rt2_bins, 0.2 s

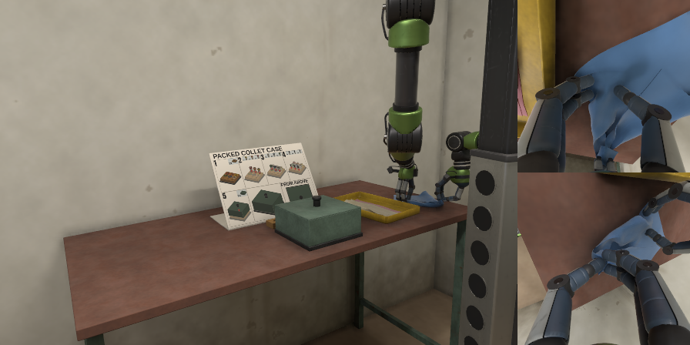R 366 -125 46, 48 20 -85, 79 32 52, 0, tips 0 -6 142, 12 6 144, -12 6 144. L 484 -39 21, 2 2 -100, 52 -86 -1, 28, tips 0 23 145, 12 -22 147, -12 -22 147. Base. Camera -914 836 474, 96 -18 -20, -19 -98 -4

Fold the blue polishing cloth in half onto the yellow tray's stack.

0 128 128 128 128 128 128 255 128 128 128 128 128 128 128 128 128 128 128 128 128 128 128 199 128 128 128 128 128 128 128 128 128 128 128 128
